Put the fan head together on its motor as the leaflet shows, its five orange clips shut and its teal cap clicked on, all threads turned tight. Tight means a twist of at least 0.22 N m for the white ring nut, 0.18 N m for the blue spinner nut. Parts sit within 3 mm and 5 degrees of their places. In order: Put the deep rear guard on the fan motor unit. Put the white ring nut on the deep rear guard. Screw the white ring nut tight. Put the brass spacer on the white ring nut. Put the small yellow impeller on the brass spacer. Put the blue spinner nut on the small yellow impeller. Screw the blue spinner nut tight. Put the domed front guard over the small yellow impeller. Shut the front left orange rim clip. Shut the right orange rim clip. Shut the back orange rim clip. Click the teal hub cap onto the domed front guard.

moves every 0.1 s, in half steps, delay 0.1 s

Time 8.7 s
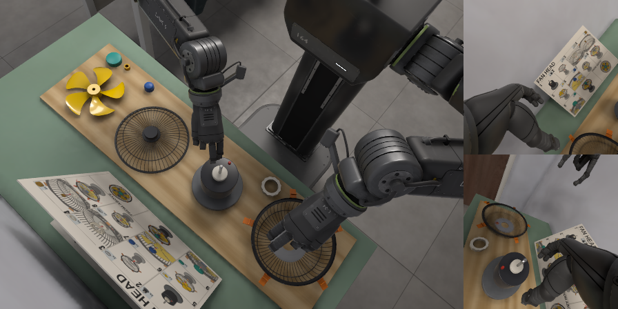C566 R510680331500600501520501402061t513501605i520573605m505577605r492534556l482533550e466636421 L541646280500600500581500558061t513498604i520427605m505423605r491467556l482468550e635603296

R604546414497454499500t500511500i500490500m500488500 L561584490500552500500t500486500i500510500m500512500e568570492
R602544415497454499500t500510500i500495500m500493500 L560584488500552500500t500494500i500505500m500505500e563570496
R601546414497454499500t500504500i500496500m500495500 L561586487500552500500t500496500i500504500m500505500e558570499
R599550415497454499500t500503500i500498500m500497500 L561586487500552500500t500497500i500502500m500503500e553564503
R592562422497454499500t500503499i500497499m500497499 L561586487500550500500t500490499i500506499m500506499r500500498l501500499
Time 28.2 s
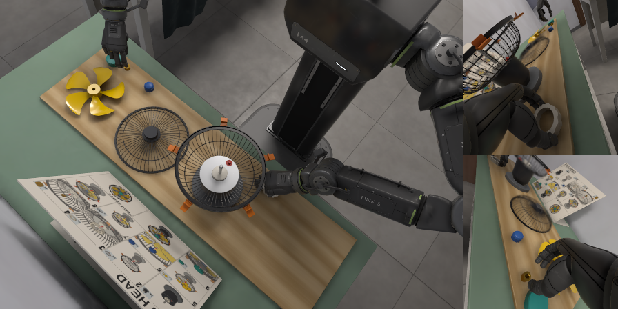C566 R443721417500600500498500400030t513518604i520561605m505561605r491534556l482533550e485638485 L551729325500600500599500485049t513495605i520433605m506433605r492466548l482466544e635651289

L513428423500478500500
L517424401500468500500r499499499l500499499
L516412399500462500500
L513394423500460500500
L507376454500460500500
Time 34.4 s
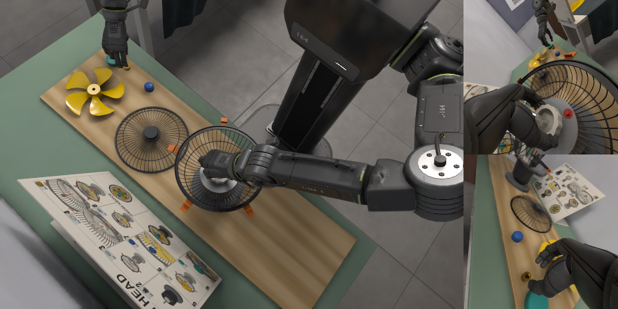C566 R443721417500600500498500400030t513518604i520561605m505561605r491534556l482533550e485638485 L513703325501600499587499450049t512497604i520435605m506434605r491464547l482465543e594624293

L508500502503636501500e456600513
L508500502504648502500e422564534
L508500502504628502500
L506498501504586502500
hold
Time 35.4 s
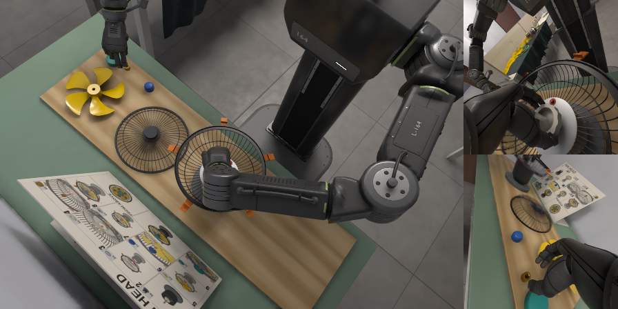C566 R443721417500600500498500400030t513518604i520561605m505561605r491534556l482533550e485638485 L514703325500600500502500400049t513495605i521433605m506433606r491464547l482465543e583643296

Lt500490500i499505499m500505499
L503500501500498500500t499500500i500501500m500501500
Lt500501500i500499500m500499500
L503498498500496500500t500501500i500498500m500498500
L504498495t500501500i500497500m500497500
L503498493500490500500t500502500i500497500m500497500
L503498493500454500500t500504500i500491500m500491500r500501503l500501503e534490482
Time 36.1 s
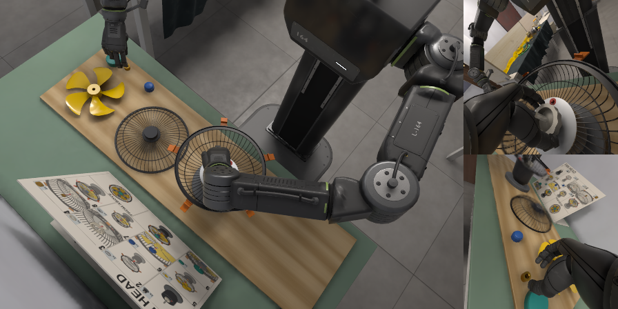C566 R443721417500600500498500400030t513518604i520561605m505561605r491534556l482533550e485638485 L514703325500600500504500400055t513498604i521430605m506430606r491464547l482465543e584643296

L502498496500414500500t500502500i499493500m499491499
L503498498500380500500t500499500m499495499r500502506l501502505e580456464
L506496501501366502500r500500503l500501503
L504496502501372502500m500502500r500499503l500500502e545404488
L503496505502384503500r500500502l500500501
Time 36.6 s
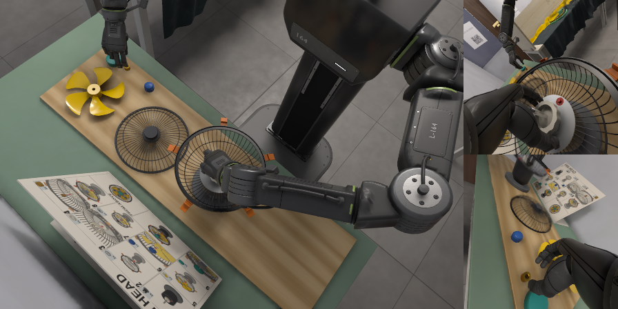C566 R443721417500600500498500400030t513518604i520561605m505561605r491534556l482533550e485638485 L514703324501600498561498421063t513499604i520423605m505422605r491465552l482467547e594637291

L499496506503396505500r500500502l500500501e457332554
L503496505503418505500e430328582
L509496503504440502500r500500501l500500501
L514496503504454499500r500501501l501500501e509494499
L510498500504458499500e537560462
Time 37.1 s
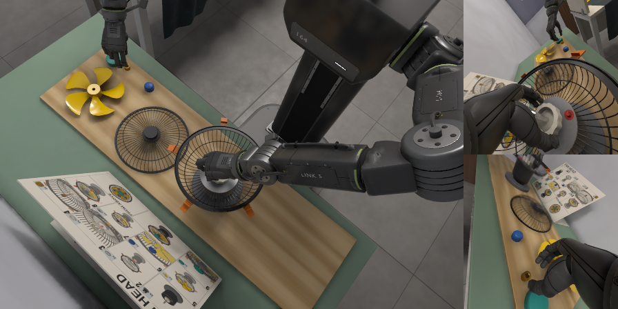C566 R442721418500600500498500400030t513518604i520561605m505561605r491534556l482533550e485638485 L514703325500600500596499472062t513498604i520423605m505424605r492465555l482467549e590611298

L504498495501456502500e538572460
L501496494499456503500
L501498497498450501500l500501501
L501498502498426501500
L502498499498396501500e472546502
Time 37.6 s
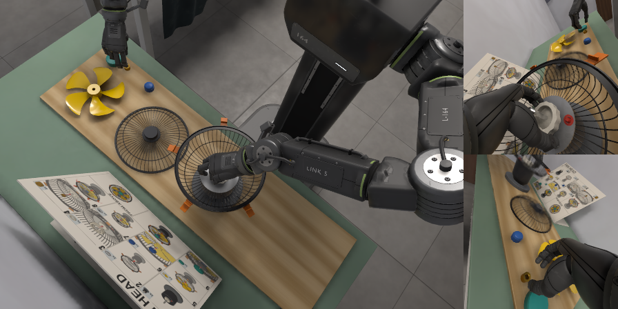C566 R443721417500600500498500400030t513518604i520561605m505561605r491534556l482533550e485638485 L514703325500600500600500500062t513498604i520423605m505424605r492466555l482467550e595621293

L502498499498372501500e440532519
L502496499498362501500e414512537
L501498502498358501500e391476563
L502498503497356499500e375440593
L504498502497356499500e372422617
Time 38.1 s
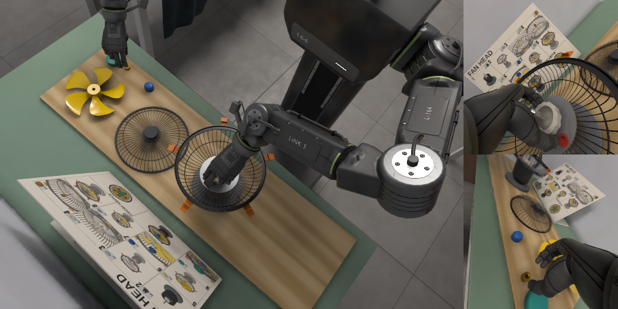C566 R443721417500600500498500400030t513518604i520561605m505561605r491534556l482533550e485638485 L514703325500600501567499574062t513498604i520423605m505424605r492466555l482468550e585626296

L503496501494366499500t500496500i500503500m500504500e393440610
L504494499494402499500t500495500i500505500m500505500
Lt500495500m500505500
L504498499499478498500t500495500i500505500m500505500
L504498499500496500500t500495500i500505500m500505500
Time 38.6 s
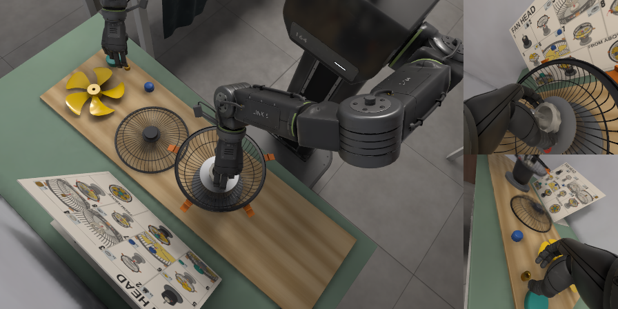C566 R443721417500600500498500400030t513518604i520561605m505561605r491534556l482533550e485638485 L514703325500600500503500600054t513494604i520427605m505428605r492466555l482468550e567617313

L503500501500502500500t499500500i500505500m500500501
L503498501500514500500t500496500i500501500m500501500e501488504
L503500501500550500500t500488500i500504500m500505499r500500499l500499498e515472497
L503500501500590500500t501481498i499507499m500509498r500500497l501500498
L503500501500622500500t501481498i499509499m500509498e573502433
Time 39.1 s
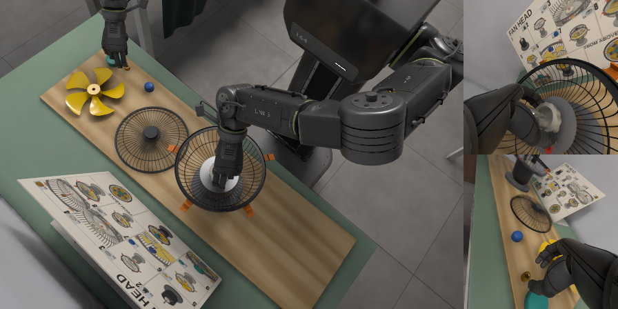C566 R443721417500600500498500400030t513518604i520561605m505561605r491534556l482533550e485638485 L514703325500600500515500599051t513493605i520429605m505429605r492466555l482467549e567615313

L504498499500636500500t501480497i499509499m500510498l501500498e597528409
L504498499501642502500r500500498
L504498499501644502500r500500498l501500498
L504498499501644502500t499481498r500500498l500500498e594514443
L506498501499638503500e579516456
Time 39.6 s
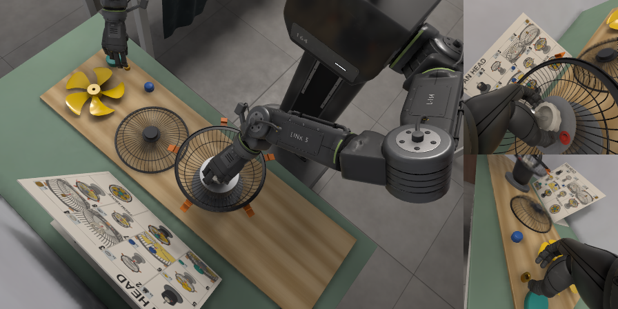C566 R443721417500600500498500400030t513518604i520561605m505561605r491534556l482533550e485638485 L514703325501600500587499549049t514492604i520430605m505430605r492466551l483467546e583616300

L504498499501610504500r500500498l500500498e554514470
L504498499501580504500
L503498501502554503500
L503498501501542502500r500499498l500499499
L503498501501538502500e471450532
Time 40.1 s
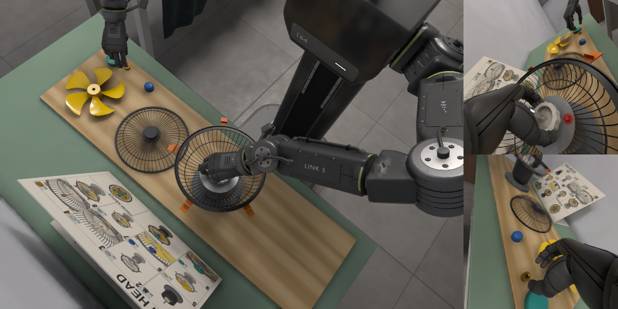C566 R443721417500600500498500400030t513518604i520561605m505561605r491534556l482533550e485638485 L514703325501600500599499488049t513491605i520430605m505429605r492466549l482467544e593616295

L504498502503538501500e462446540
L501498502501536502500
L499498498499542503500
L501498497499558503500
L503498498501578502500t502480497r500499499l500499499
